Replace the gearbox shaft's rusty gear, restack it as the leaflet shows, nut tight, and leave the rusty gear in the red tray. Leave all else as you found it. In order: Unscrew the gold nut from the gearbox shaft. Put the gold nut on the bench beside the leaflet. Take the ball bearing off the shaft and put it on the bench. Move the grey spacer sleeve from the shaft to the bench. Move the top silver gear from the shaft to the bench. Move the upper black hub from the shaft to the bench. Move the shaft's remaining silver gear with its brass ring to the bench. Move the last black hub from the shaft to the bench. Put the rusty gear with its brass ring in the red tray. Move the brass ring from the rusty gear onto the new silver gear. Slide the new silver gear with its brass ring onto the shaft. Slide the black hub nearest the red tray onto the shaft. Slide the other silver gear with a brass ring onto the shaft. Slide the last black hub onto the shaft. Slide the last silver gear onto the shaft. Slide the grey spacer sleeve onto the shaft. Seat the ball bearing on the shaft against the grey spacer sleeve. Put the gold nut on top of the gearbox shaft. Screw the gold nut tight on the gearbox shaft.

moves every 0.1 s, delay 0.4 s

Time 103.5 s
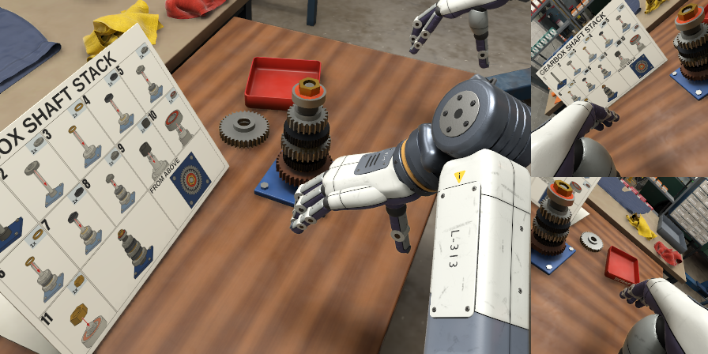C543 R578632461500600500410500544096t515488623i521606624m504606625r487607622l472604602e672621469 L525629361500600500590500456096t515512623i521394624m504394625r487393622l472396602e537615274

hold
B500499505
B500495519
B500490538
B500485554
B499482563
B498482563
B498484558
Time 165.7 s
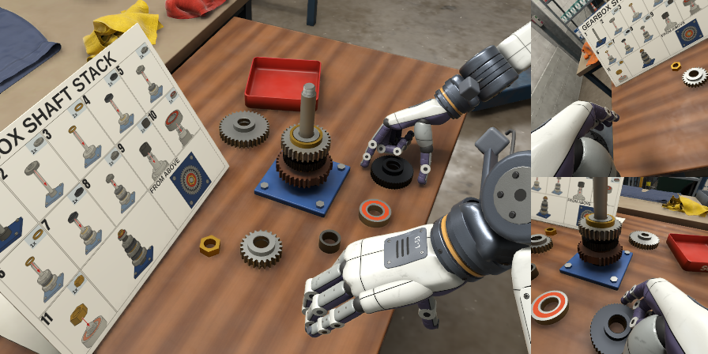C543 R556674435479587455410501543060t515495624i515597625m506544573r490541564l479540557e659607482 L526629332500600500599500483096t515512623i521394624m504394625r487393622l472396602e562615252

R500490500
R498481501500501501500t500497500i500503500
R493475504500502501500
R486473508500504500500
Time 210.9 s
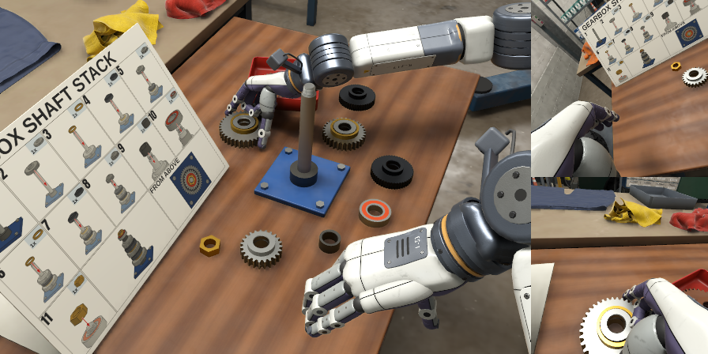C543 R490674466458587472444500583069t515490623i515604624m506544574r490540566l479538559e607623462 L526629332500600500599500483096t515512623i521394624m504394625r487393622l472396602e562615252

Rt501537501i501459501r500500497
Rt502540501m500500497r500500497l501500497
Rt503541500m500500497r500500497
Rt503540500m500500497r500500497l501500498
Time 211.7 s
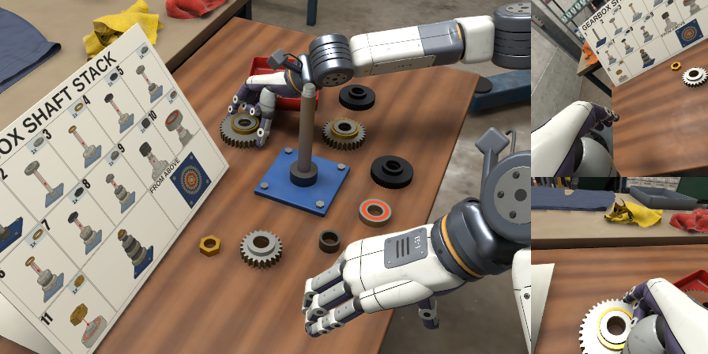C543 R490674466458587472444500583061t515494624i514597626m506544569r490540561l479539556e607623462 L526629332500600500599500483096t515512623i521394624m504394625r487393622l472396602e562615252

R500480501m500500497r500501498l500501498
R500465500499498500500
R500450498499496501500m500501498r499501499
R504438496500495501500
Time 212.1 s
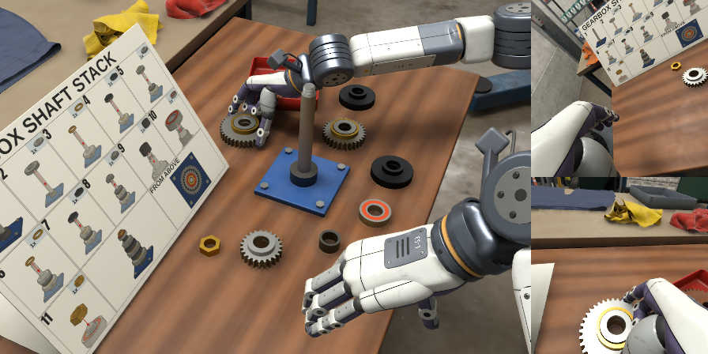C543 R490673466459587473444500583061t514494624i514597626m506544565r490541558l479539553e607623462 L526630332500600500599500483096t515512623i521394624m504394625r487393622l472396602e562615252

R506435494500495501500t505539500m500501499r500501499l500501499
R508436492500495501500
R510440488500494500500
R514443483500494500500r499501499
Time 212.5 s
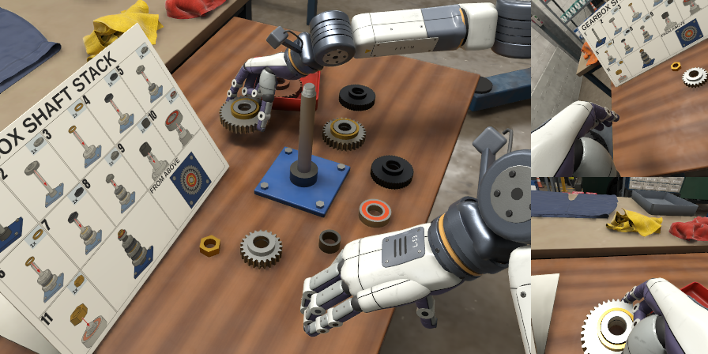C543 R490659465460587470441500581062t513494624i513597626m506545563r490541557l479540552e608617464 L526629332500600500599500483096t515512623i521394624m504394625r487393622l472396602e562615252

R517445478500494500500
R522452472500495500500
R526458467500494500500
R530468462500494500500
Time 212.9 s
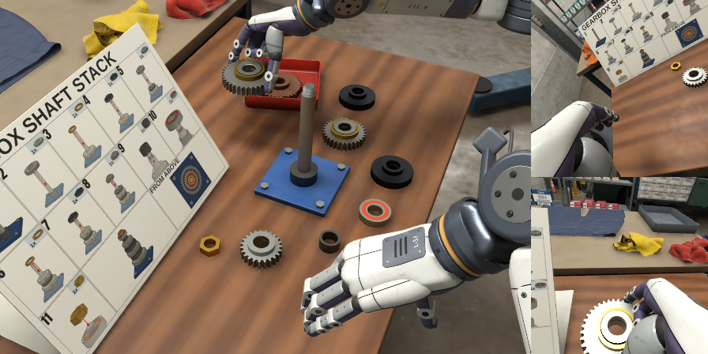C543 R494636461462587468435500576062t514494624i513597626m506545563r490542556l478541551e611609468 L526630332500600500599500483096t515512623i521394624m504394625r487393622l472396602e562615252

R533477459500494500500
R533488458500495500500
R531496461499495500500
R524503470499496500500
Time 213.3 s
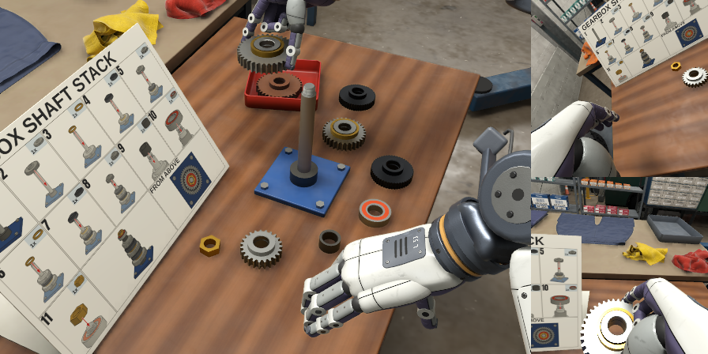C543 R503621448464587465430500571062t514494624i513597626m506545563r490543556l478541551e615604471 L526630332500600500599500483096t515512623i521394624m504394625r487393622l472396602e562615252

R517505480
R508503491500499499500
hold
hold
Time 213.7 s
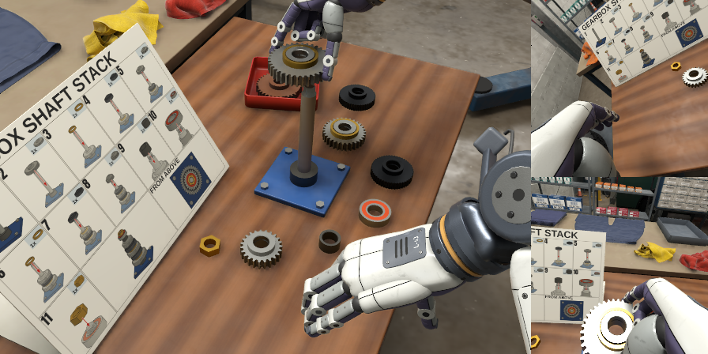C543 R514619433466586463425499566062t514494624i513597626m506545563r490543556l478541551e619604473 L526630332500600500599500483096t515512623i521394624m504394625r487393622l472396602e562615252

hold
hold
hold
hold
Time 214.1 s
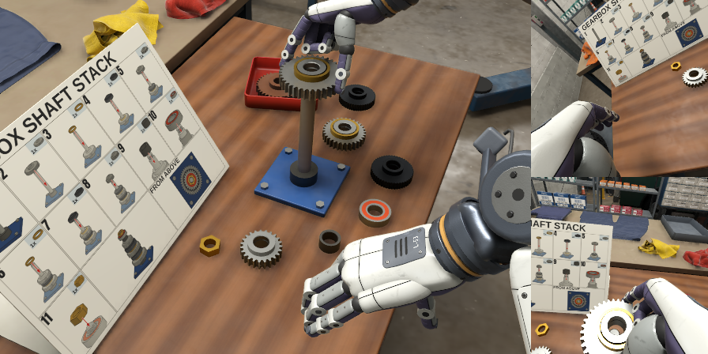C543 R516621431467587462425500566062t514494624i513597626m506545563r490543556l478541551e620604473 L526630332500600500599500483096t515512623i521394624m504394625r487393622l472396602e562615252

R502495499t503540500
hold
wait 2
R500502500
R499508500t503547498i504458499
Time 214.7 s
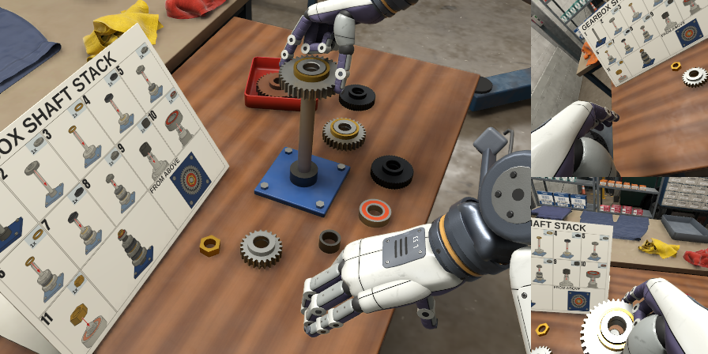C543 R516621431467587462425500566062t514494624i513597626m506545563r490543556l478541551e620604473 L526630332500600500599500483096t515512623i521394624m504394625r487393622l472396602e562615252

R499513500t504549497i505456498
R500513500i504456498
R501513500
R502515500
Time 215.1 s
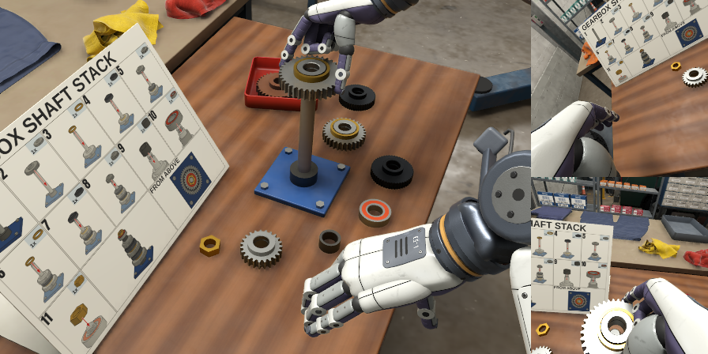C543 R516623430468587462425500566062t513494624i514597626m506545563r490543556l478541551e620605473 L526630332500600500599500483096t515512623i521394624m504394625r487393622l472396602e562615252

R501524501t505549497
R500529500
R501532500
R500533500
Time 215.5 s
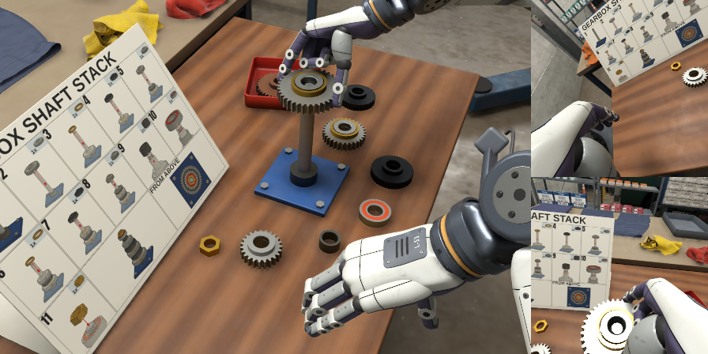C543 R516629430468587462425500566061t513495624i514597626m506545563r490543556l478541551e621607473 L526629332500600500599500483096t515512623i521394624m504394625r487393622l472396602e562615252

R500533500
R500533500
R501534500
R500533500
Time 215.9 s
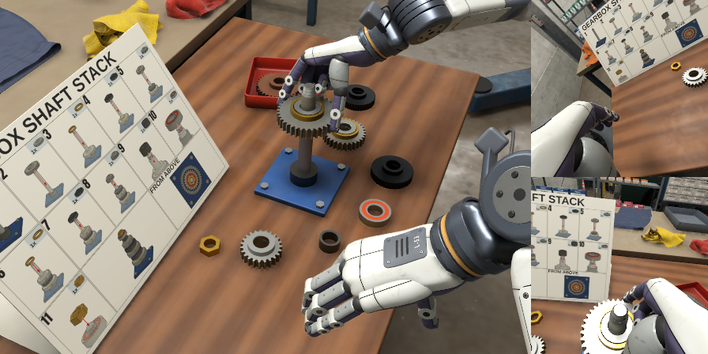C543 R516644430468587462425500566062t513494624i514597626m506545563r490543556l478541551e622612474 L526630332500600500599500483096t515512623i521394624m504394625r487393622l472396602e562615252

R500529500t507549497
R500523500
R500516500
R500510500
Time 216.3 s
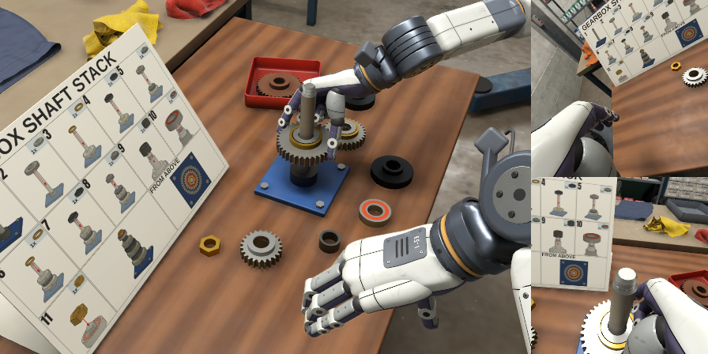C543 R516657430468587462425500566061t513494624i514597626m506545563r490543556l478541551e623617473 L526630332500600500599500483096t515512623i521394624m504394625r487393622l472396602e562615252

hold
R500499499
Re499498500
hold
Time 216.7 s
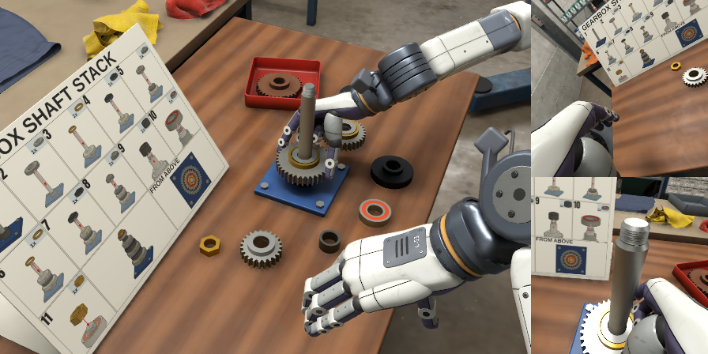C543 R516665431467587462425500566062t514494624i514597626m506545563r490543556l478541551e624620473 L526629332500600500599500483096t515512623i521394624m504394625r487393622l472396602e562615252

hold
hold
R501497500
hold
